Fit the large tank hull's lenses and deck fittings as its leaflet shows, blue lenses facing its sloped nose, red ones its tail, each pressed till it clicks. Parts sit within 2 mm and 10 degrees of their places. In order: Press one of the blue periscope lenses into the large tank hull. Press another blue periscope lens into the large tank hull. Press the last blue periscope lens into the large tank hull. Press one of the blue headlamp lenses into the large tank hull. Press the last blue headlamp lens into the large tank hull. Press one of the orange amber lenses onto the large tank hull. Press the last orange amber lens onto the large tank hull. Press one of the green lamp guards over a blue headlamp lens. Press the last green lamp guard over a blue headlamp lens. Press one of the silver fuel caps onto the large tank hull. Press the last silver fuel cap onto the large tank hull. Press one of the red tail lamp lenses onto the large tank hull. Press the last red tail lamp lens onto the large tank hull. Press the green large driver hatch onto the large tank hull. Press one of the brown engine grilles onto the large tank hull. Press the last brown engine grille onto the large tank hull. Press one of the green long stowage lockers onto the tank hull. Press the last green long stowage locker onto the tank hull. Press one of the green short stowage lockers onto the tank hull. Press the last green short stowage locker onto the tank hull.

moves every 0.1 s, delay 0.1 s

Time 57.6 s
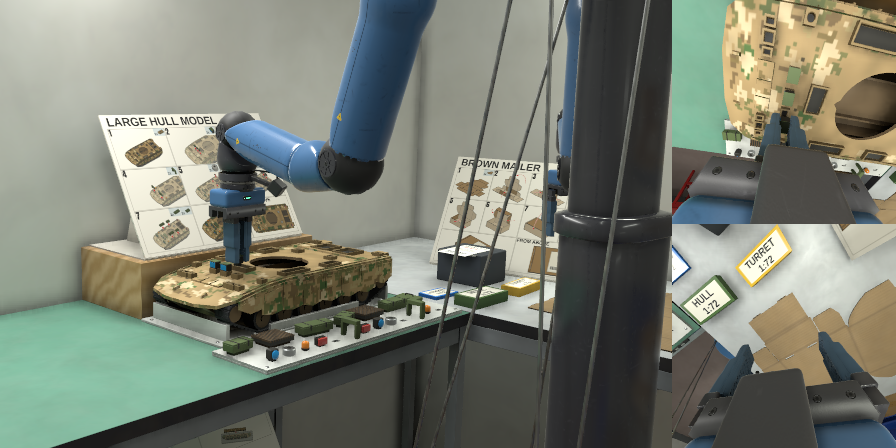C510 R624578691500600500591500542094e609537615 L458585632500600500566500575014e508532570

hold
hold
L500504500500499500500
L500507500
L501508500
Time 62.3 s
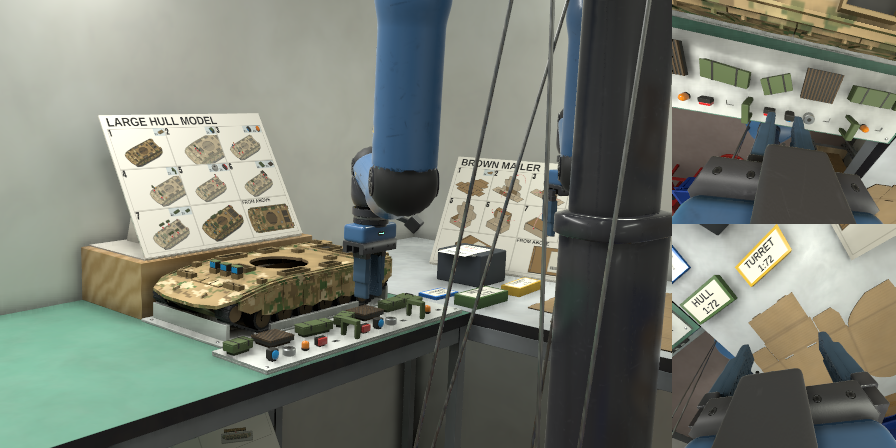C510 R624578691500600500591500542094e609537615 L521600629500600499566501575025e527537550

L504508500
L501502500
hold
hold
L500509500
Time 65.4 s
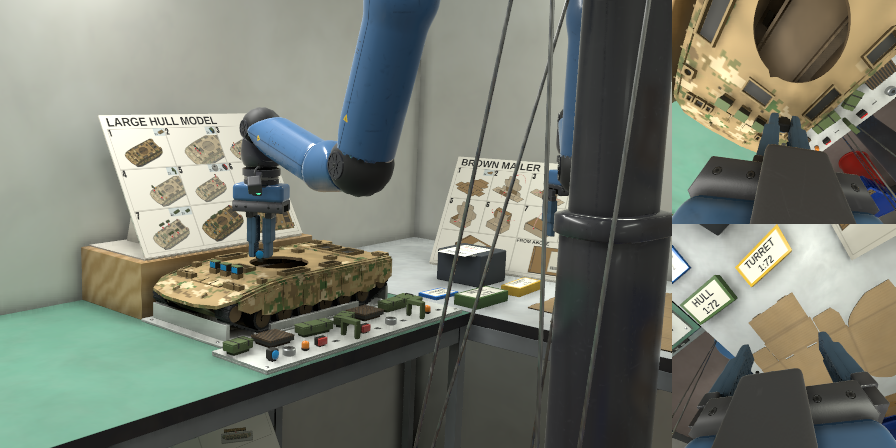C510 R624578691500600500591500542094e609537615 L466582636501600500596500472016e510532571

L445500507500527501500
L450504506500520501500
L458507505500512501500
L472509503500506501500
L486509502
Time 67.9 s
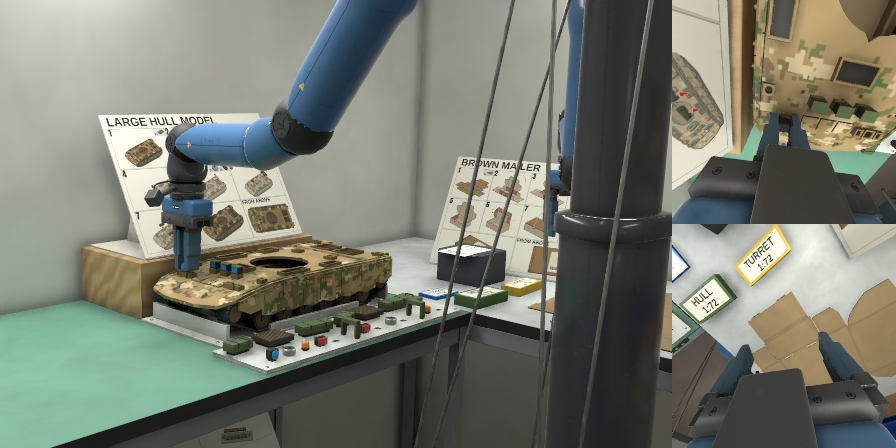C510 R624578691500600500591500542094e609537615 L434591641500600500575500433016e489519585

hold
hold
hold
hold
hold
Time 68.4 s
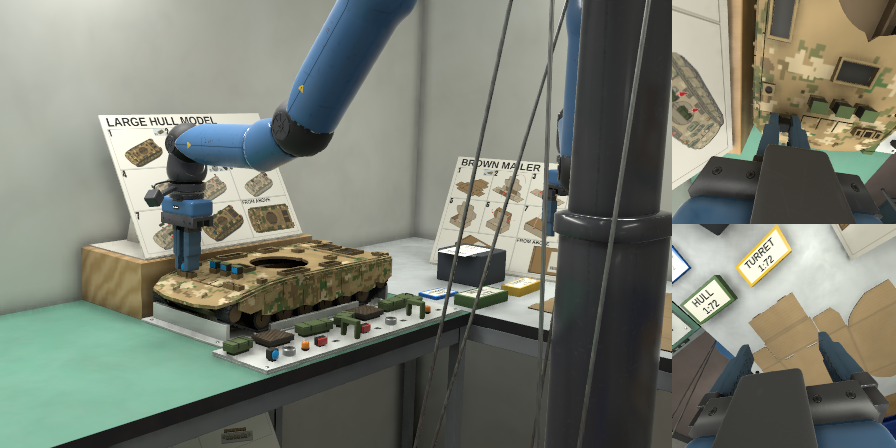C510 R624578691500600500591500542094e609537615 L434591641500600500575500433016e489519585

L500500500
L500501500500500500511
L500502500
hold
hold
hold
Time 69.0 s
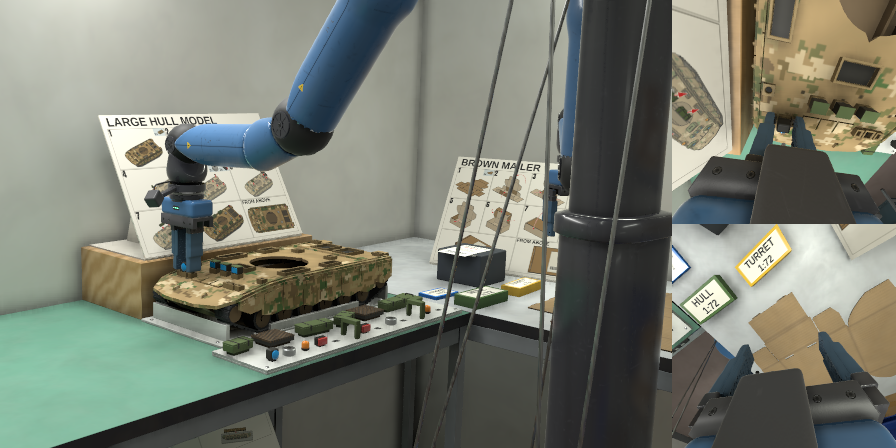C510 R624578691500600500591500542094e609537615 L434591641500600500575500433027e489519585

hold
hold
hold
hold
L500487500
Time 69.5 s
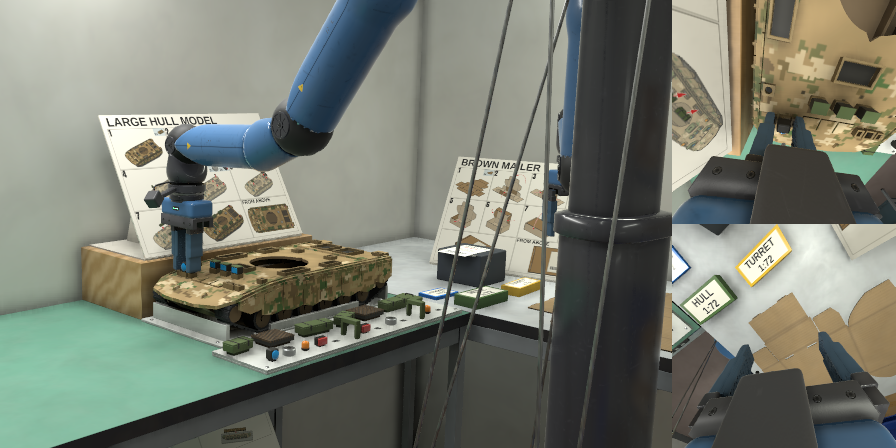C510 R624578691500600500591500542094e609537615 L434591641500600500575500433027e489519585

L502476497500499500500
L511479484500495500500
L522489470500489500500
L528498462500479500500
L531504459500470500500
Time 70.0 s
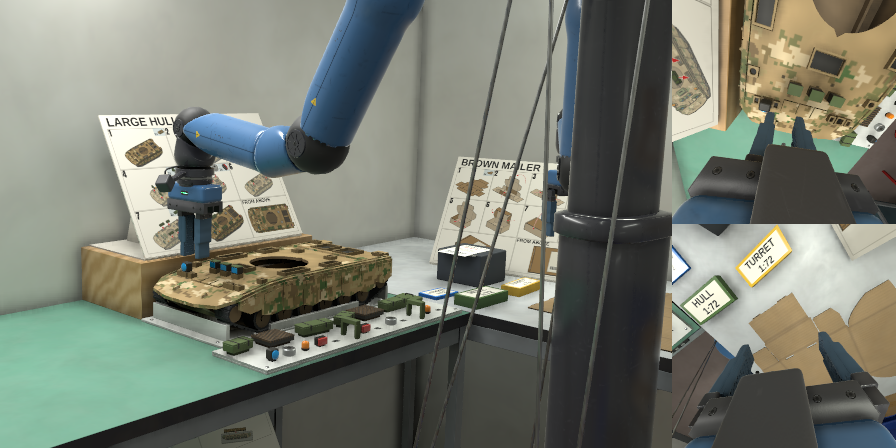C510 R624578691500600500591500542094e609537615 L440583632500600500583500444027e496525578

L531509459500466500500
L529511460500466499500
L528512461500466499500
L529513462499466499500
L529513462499466500500
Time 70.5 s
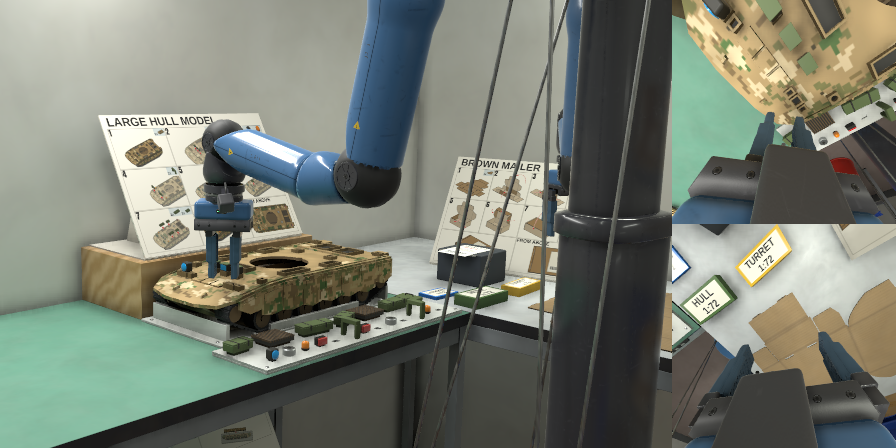C510 R624578691500600500591500542094e609537615 L458589608500600500599500511027e518536555

L528513461500466500500
L528514462500466500500
L528515463500468500500
L527517464500473499500
L525519467500479499500
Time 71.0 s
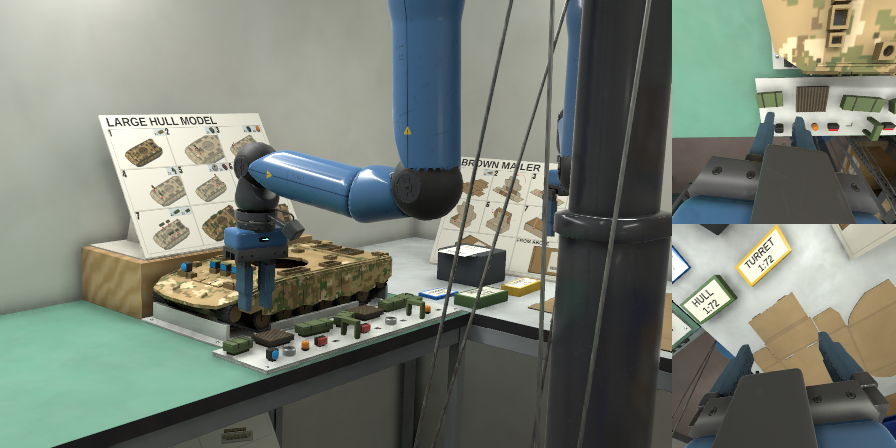C510 R624578691500600500591500542094e609537615 L472596589500600500577500563027e534536541

L517517477500488500500
L509514487
L504508494499499500500
hold
hold
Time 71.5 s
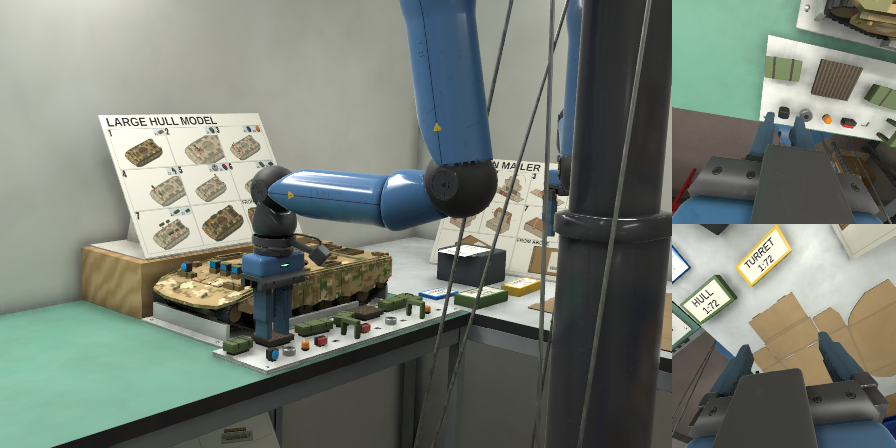C510 R624578691500600500591500542094e609537615 L479603580500600500566500575027e545534535

hold
L500510500
L500519500
L500518500
L500514500
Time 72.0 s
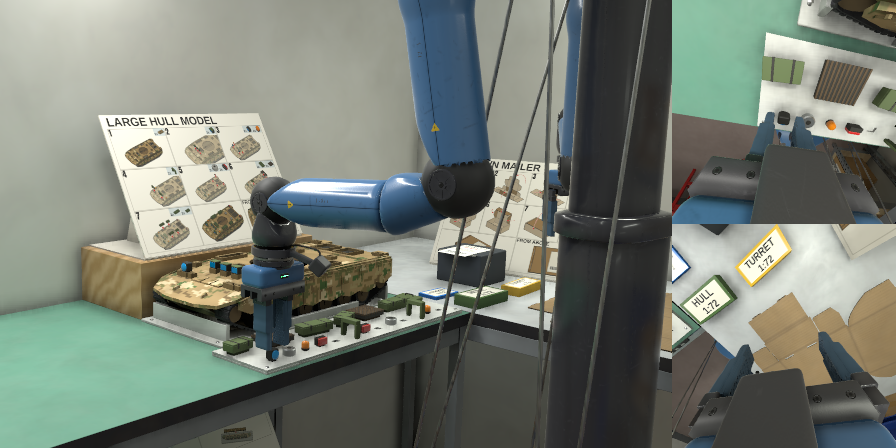C510 R624578691500600500591500542094e609537615 L479608580500600500566500575027e544534535

L500509500
L500504500500500500472
L500501500
hold
hold
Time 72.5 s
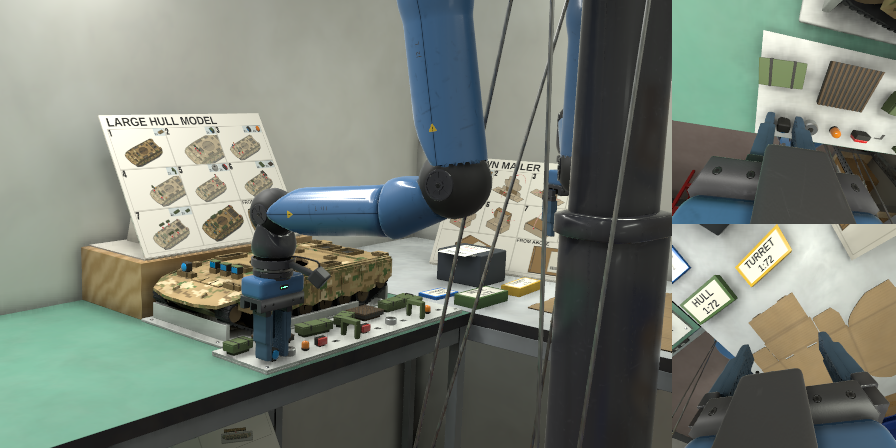C510 R624578691500600500591500542094e609537615 L479612580500600500566500575017e543534536

hold
hold
L500497500
L499487503500502500500
L497476507500506500500
L492473515500517500500
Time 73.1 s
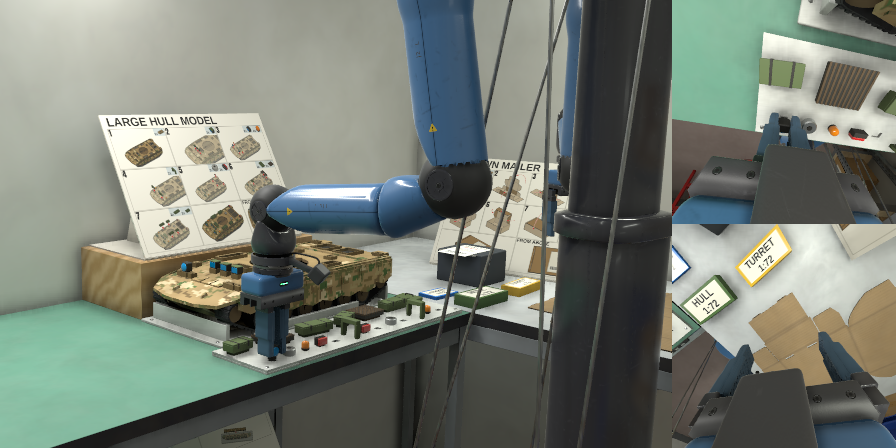C510 R624578691500600500591500542094e609537615 L479608581500600500568500573016e543535536

L488475522500528500500
L487479525500533500500
L487483525500534499500
L487486524500533499500
L487487524500533500500
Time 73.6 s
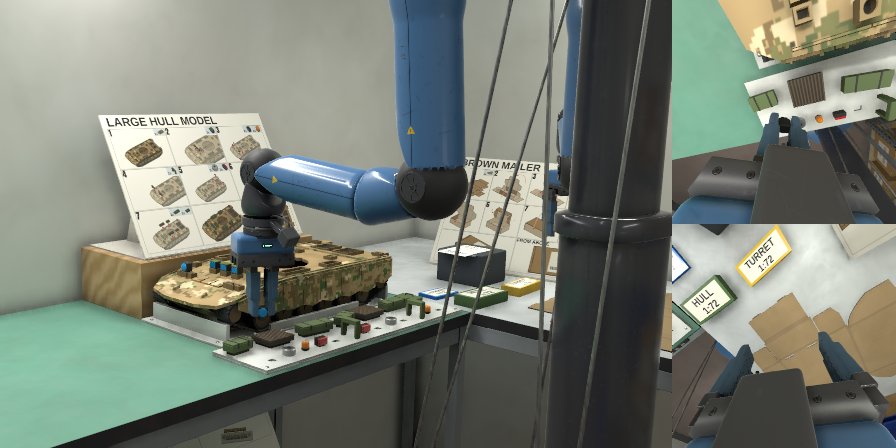C510 R624578691500600500591500542094e609537615 L473596592500600500595500532016e534536541

L487487525500534500500
L487487525500533500500
L487488526501533500500
L487489526501533500500
L486490527500530500500
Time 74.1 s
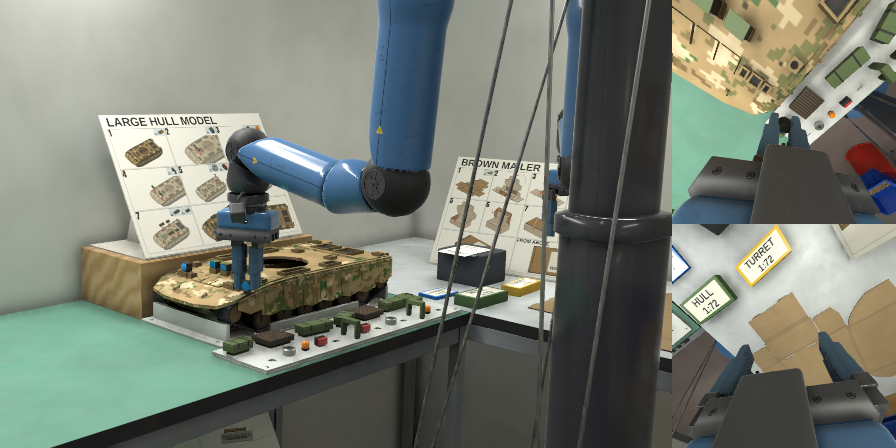C510 R624578691500600500591500542094e609537615 L465589607500600500592500462016e521536553

L486491527500526500500
L489496521500516500500
L492501515500507500500
L496501508
hold
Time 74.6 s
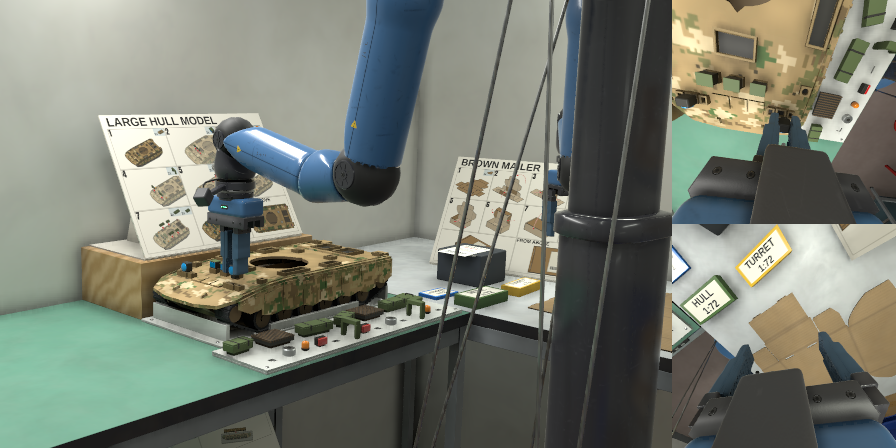C510 R624578691500600500591500542094e609537615 L459587619501600499575499434016e513534561

L500500499501500501500
L500500499
L500500500500500500500
hold
L500503500
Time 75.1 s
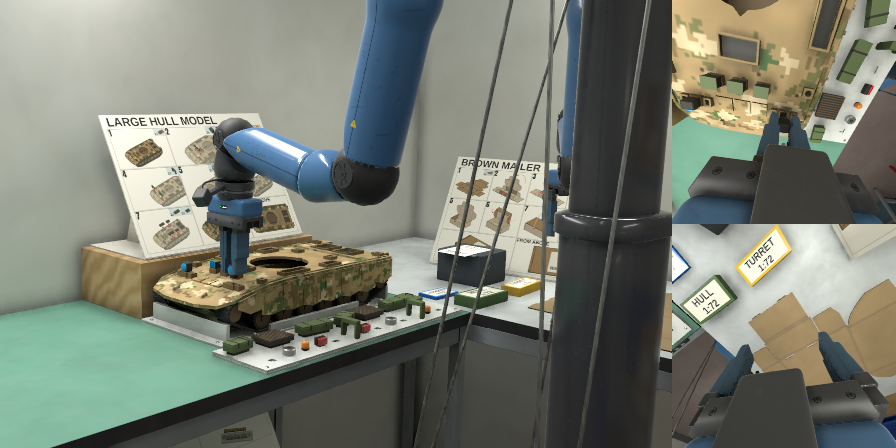C510 R624578691500600500591500542094e609537615 L459587619500600500575500433016e514534561

L500506499
L500508499
L500508500
L500510500
L500513500
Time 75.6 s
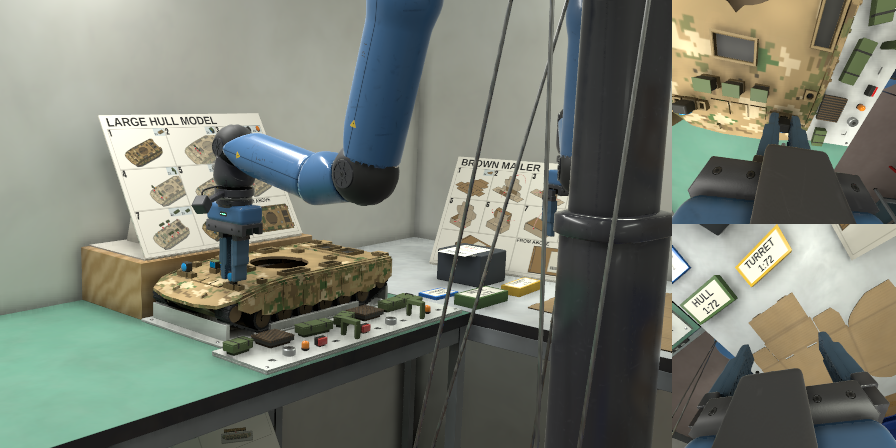C510 R624578691500600500591500542094e609537615 L459590619500600500575500433016e514534561

L500511499
hold
hold
hold
hold
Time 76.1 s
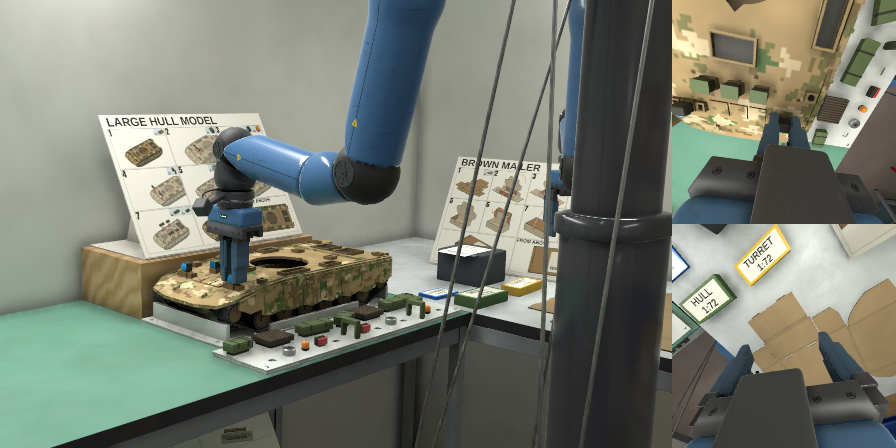C510 R625578691500600500591500542094e609536614 L459591619500600500575500433016e513534561

hold
L500508499
L500505500
L500502500
L500499500
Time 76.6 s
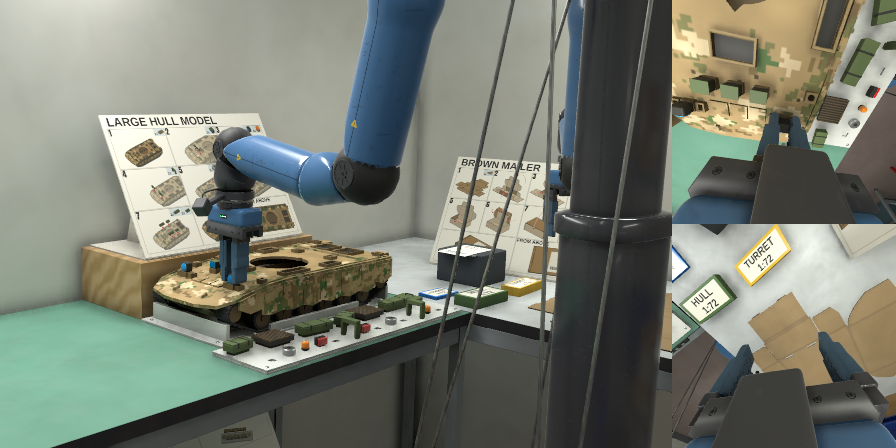C510 R624578691500600500591500542094e609537615 L459591619500600500575500433016e513534561

hold
hold
hold
hold
hold
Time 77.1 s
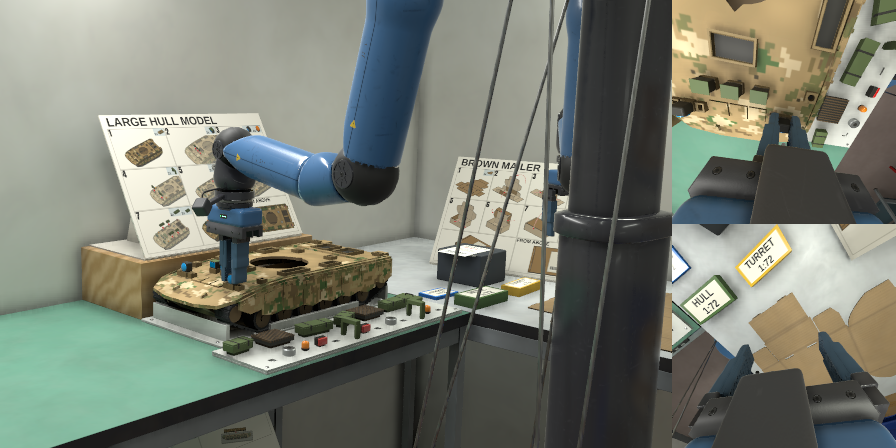C510 R624578691500600500591500542094e609537615 L459591619500600500575500433016e514535561

L500500500
L500501500500500500511
L500502500
hold
hold
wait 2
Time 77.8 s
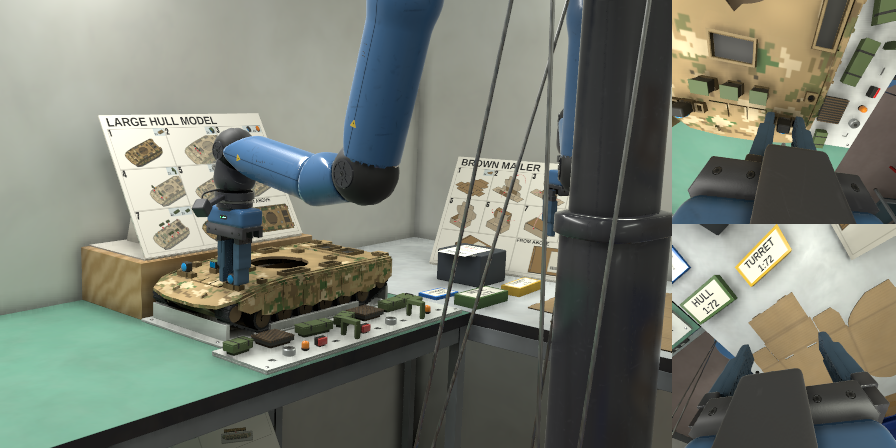C510 R624578691500600500591500542094e609537615 L459591619500600500575500433027e514534561

hold
hold
hold
L500488500
L503477501
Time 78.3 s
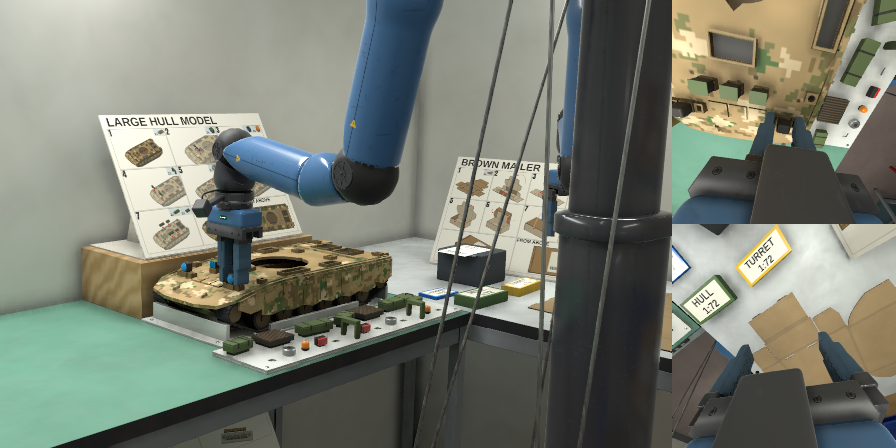C510 R624578691500600500591500542094e609537615 L459591619500600500575500433027e514534561

L515478507500497500500
L531486513500493500494
L544494518500486500500
L551502521500478500500
L553506523500472499500
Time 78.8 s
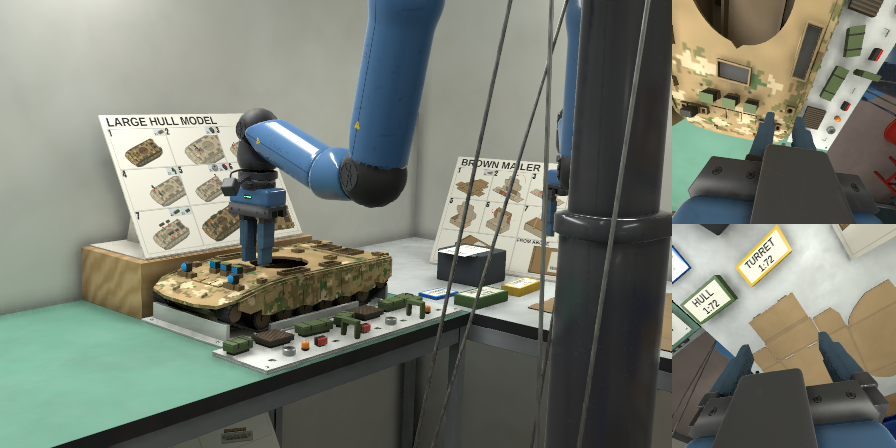C510 R624578691500600500591500542094e609537615 L471583624500600500582500443027e518535560

L553509523500469499500
L553511523501468499500
L553511523501467499500
L553511523500467499500
L553511523500468499500
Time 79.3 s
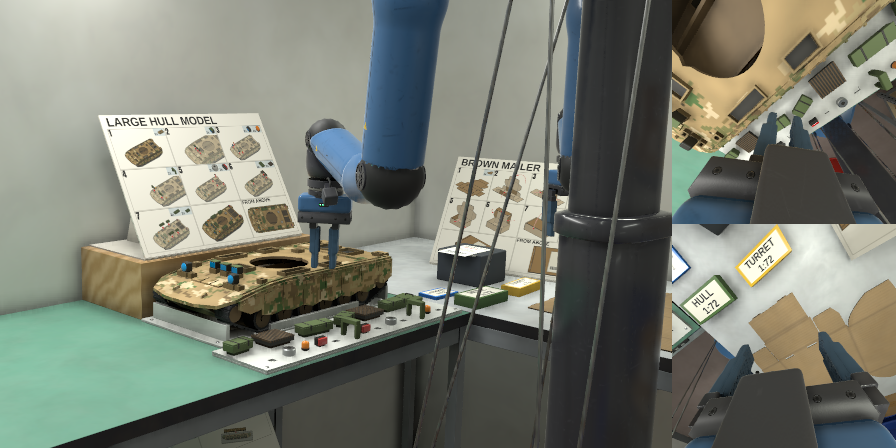C510 R624578691500600500591500542094e609537615 L501587637499600500600501498021e523535560

L553512523501468499500
L553513523501467499500
L553514523501468499500
L551515523501471500500
L546516520500479499500
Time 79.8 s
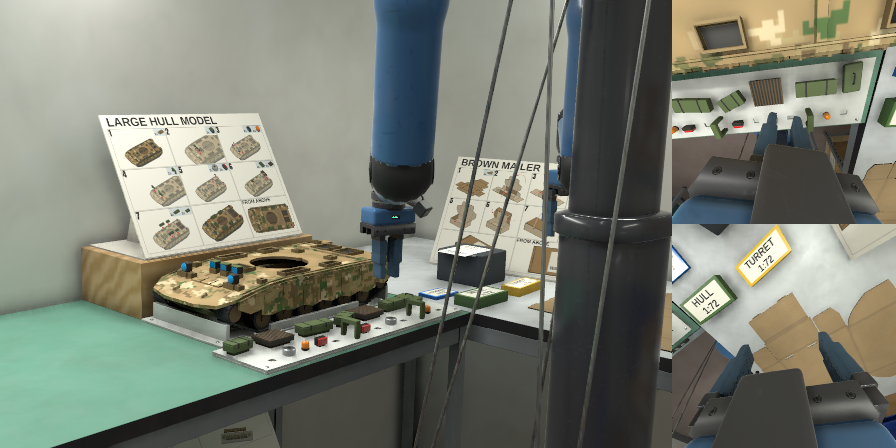C510 R624578691500600500591500542094e609537615 L530594649500600500582500557021e528534569

L539515517500487499500
L526514512501493499500
L514512507501497499500
L506507502
L501502501
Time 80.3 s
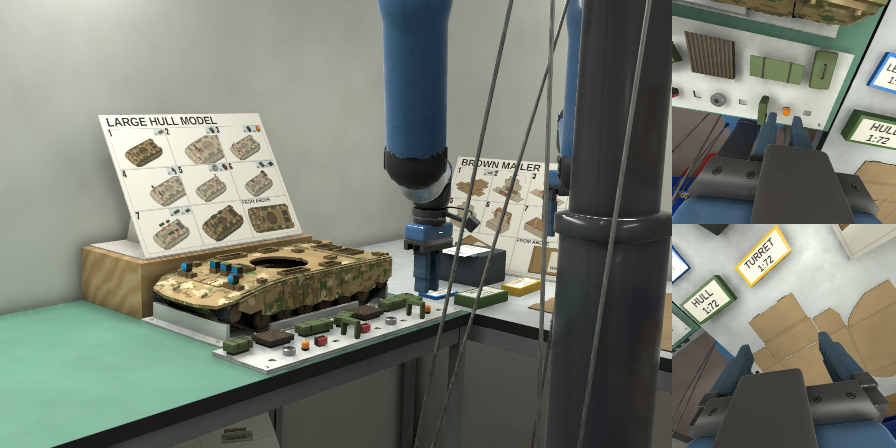C510 R624578691500600500591500542094e609537615 L548603657500600500567500575021e533530580

hold
hold
L500510501
L500519501
L500519500
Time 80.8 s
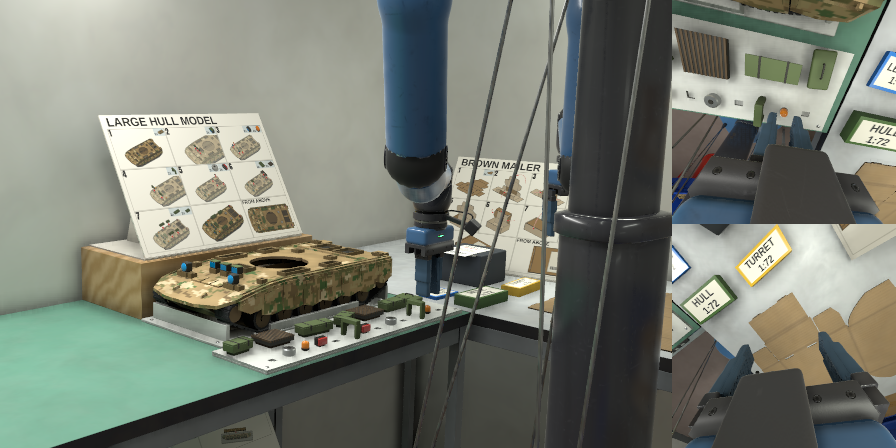C510 R624578691500600500591500542094e609537615 L549606657500600500567500575021e534530581

L500515500
L500509500
L500504500500500500478
hold
hold
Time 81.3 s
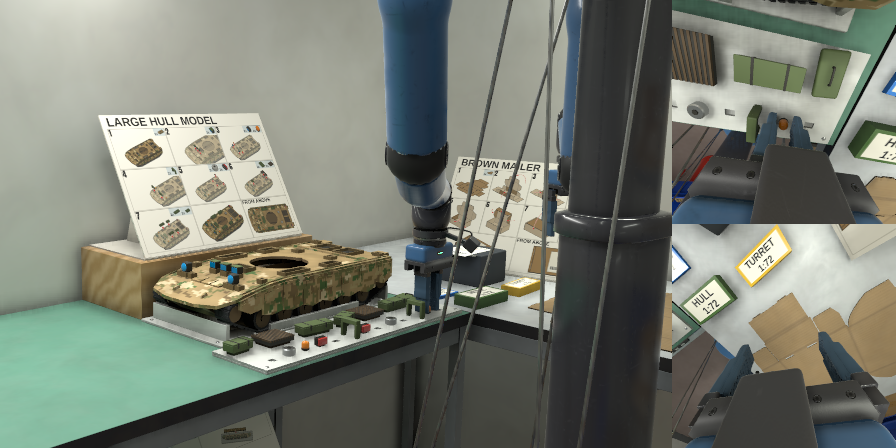C510 R624578691500600500591500542094e609537615 L549612658500600500567500575021e534529583

hold
hold
hold
L500498499
L499487499
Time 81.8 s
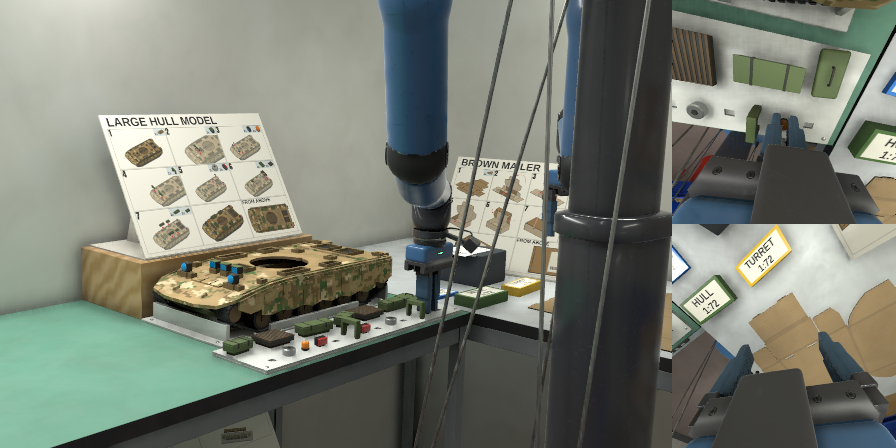C510 R624578691500600500591500542094e609537615 L549612658500600500567500575011e534529583

L496474500
L485462500
L472457499
L458462498
L449472497
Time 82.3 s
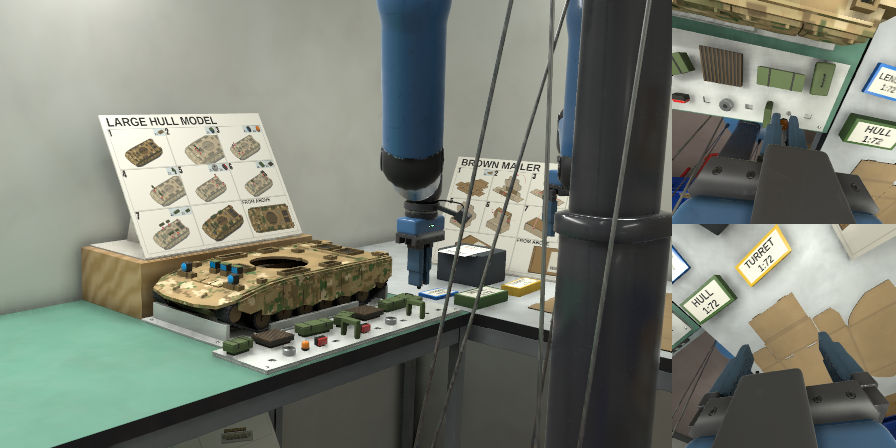C510 R624578691500600500591500542094e609537615 L542596657501600501567499575011e531531578

L444480498
L442486498
L441490498
L440493498
L440494498
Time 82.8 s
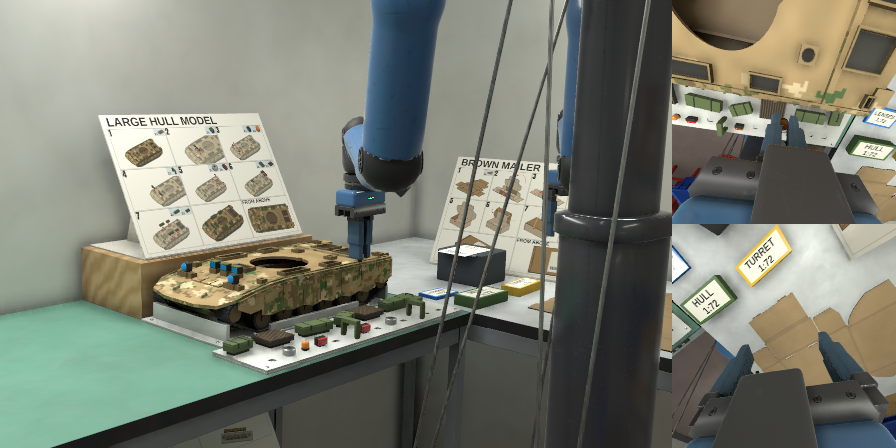C510 R624578691500600500591500542094e609537615 L508585656501600500567499575011e520531578

L440495497
L440495497
L440496498
L441496498
L441496498
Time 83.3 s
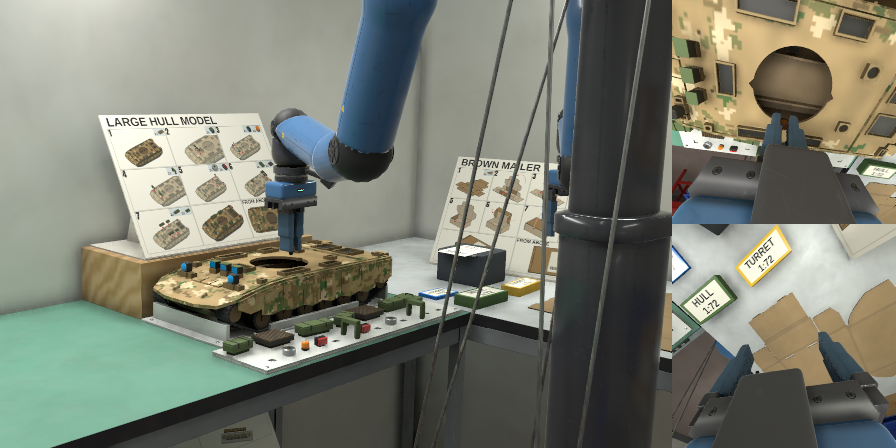C510 R624578691500600500591500542094e609537615 L475583655501600500567499575011e508527584

L440497498
L441498498
L447501498
L455504498
L469506499
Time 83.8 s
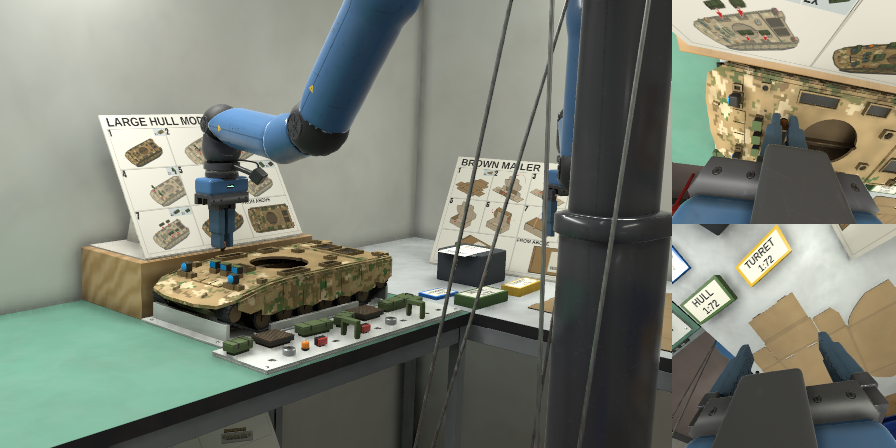C510 R624578691500600500591500542094e609537615 L443583653501600500567499575011e491516592

L483507500
L493505500
hold
hold
hold
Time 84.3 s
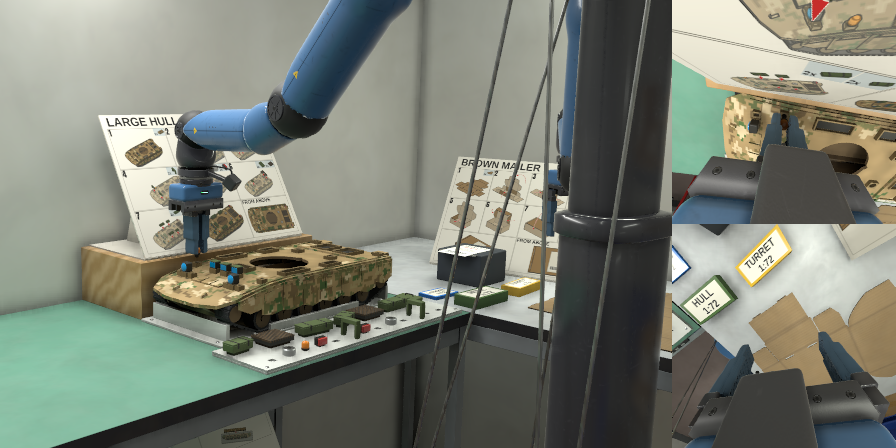C510 R624578691500600500591500542094e609537615 L436585653500600500567500575011e487513593

hold
L500503500
L499507500
L499508500
L500507500
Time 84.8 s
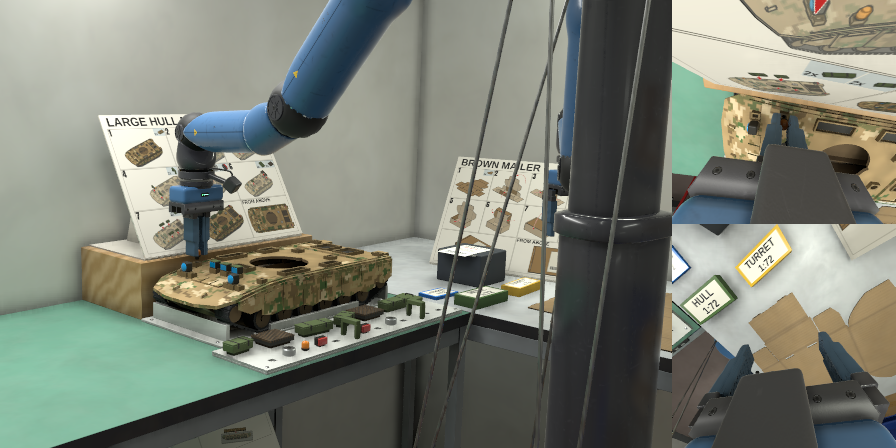C510 R624578691500600500591500542094e609537615 L436587653500600500567500575011e487512594

L500510500
L500512500
L500511500
hold
hold
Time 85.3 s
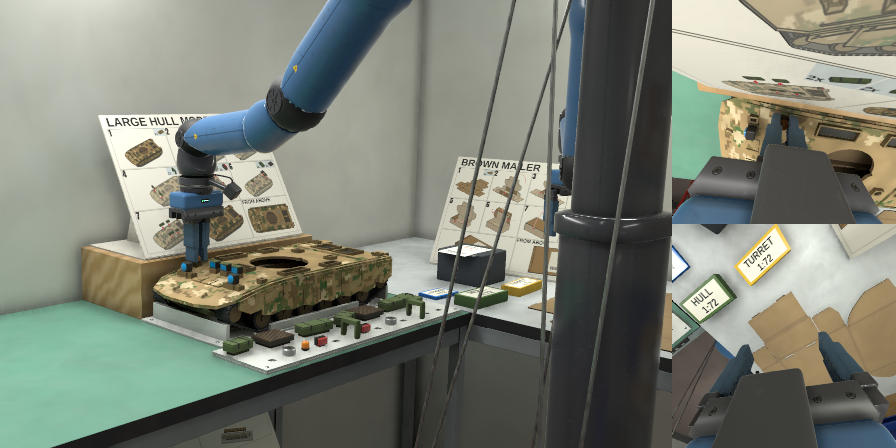C510 R625578690500600500591500542094e609536614 L436589653500600500567500575011e486511595

hold
hold
hold
L500508500
L500505500500500500500
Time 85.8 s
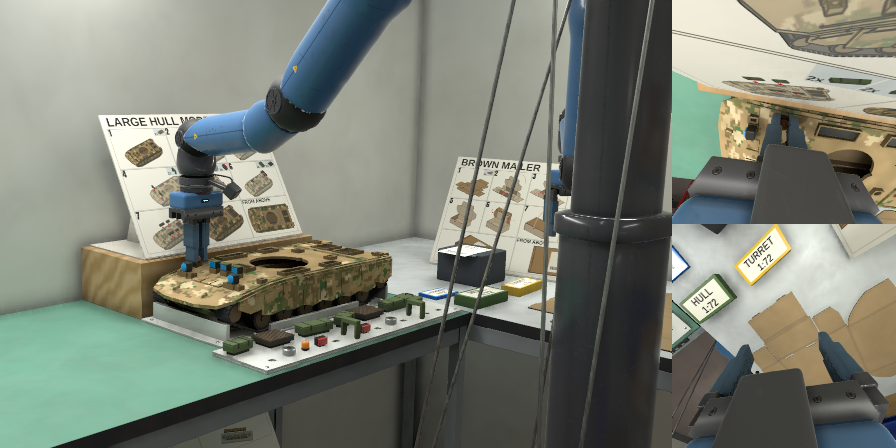C510 R625578690500600500591500542094e609537614 L436589653500600500567500575011e486511595

L500502500
L500499500
hold
hold
hold
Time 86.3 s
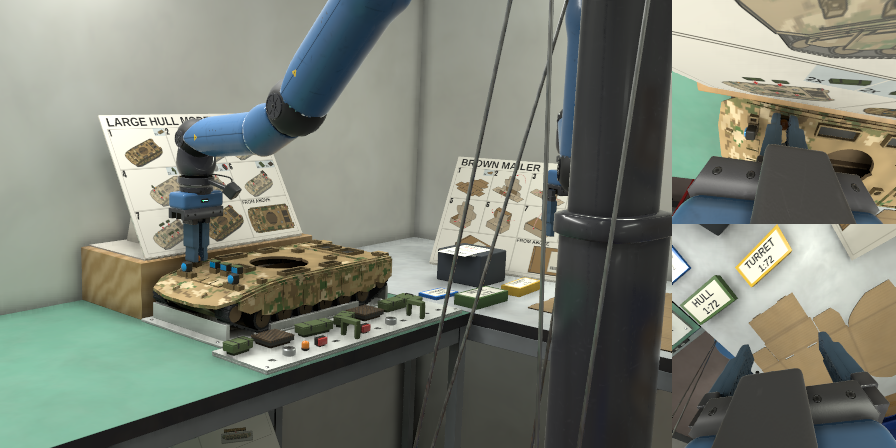C510 R624578691500600500591500542094e609537615 L436589653500600500567500575011e487512594

hold
hold
L500500500
L500501500500500500512
L500502500
hold
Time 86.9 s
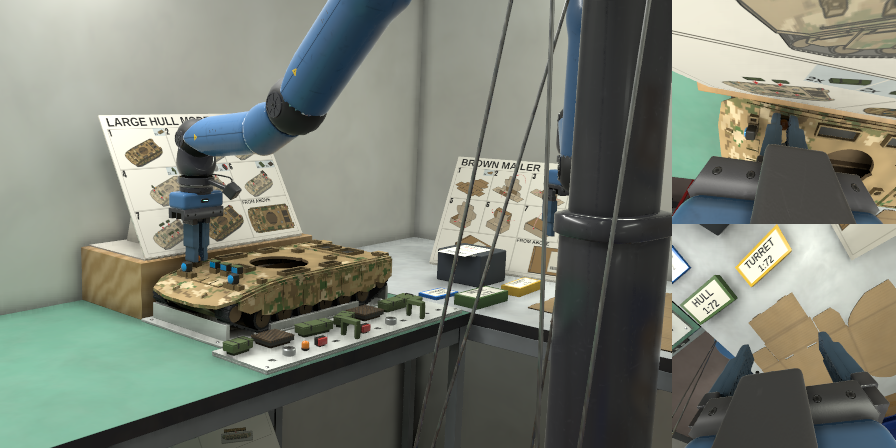C510 R624578691500600500591500542094e609537615 L436589653500600500567500575011e486512594

hold
hold
hold
hold
hold
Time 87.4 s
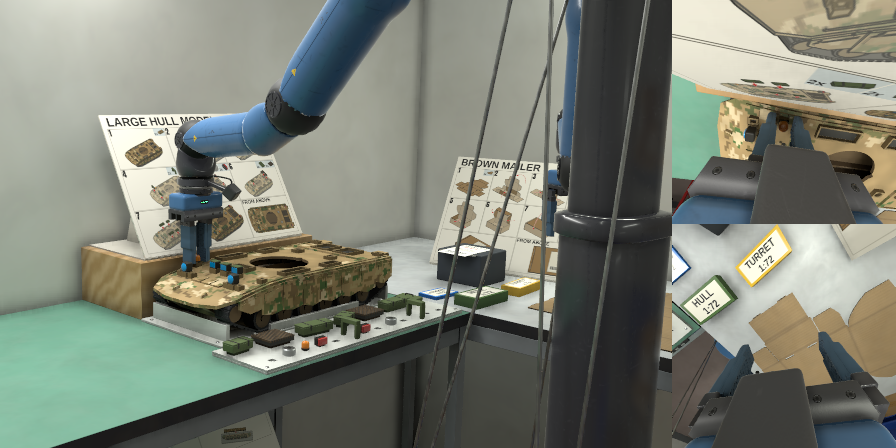C510 R624578691500600500591500542094e609537615 L436590654500600500567500575023e486512594

hold
L500488499
L502478497
L513479487
L525486473500500500497
